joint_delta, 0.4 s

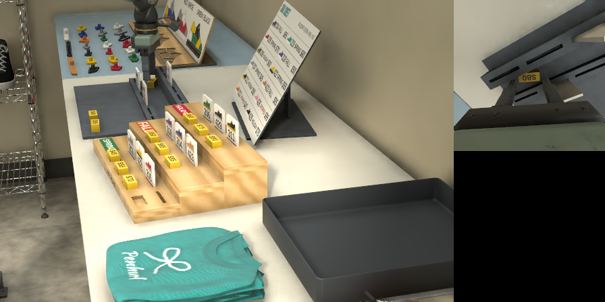R joints -32 74 -7 43 7 64 49, 657 358 48, 0 0 -100, -37 -93 0, 52. Torso joints 577. Base. Camera 403 -1795 612, 20 91 -35, 97 -23 -2

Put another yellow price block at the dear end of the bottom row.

R501516501493500490500500 B500500500
